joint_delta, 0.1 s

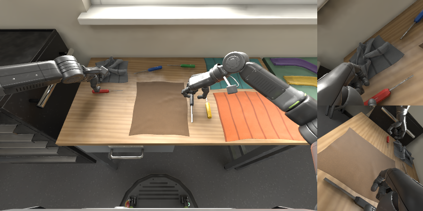R joints 60 44 -60 90 93 -69 -48, 486 -157 826, 0 0 -100, 11 99 0, 17, tips 17 25 107, 17 69 107, 6 44 75, -10 41 66, -22 39 60. L joints 94 54 -111 99 51 -49 67, 557 281 826, 0 0 -100, -100 -5 0, 16, tips 17 -25 106, 17 -69 108, 6 -43 74, -10 -40 66, -21 -39 60. Torso joints 258. Base. Head 0 52. Camera 102 0 1335, 56 0 -83, 0 -100 0

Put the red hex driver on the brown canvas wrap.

R495499499497498504496501t501500499i500500500m500500500r500500500l500500500 L494499500497495504502501t501500500i500500500m500500501r499500500l500500500 B500500500 E499500
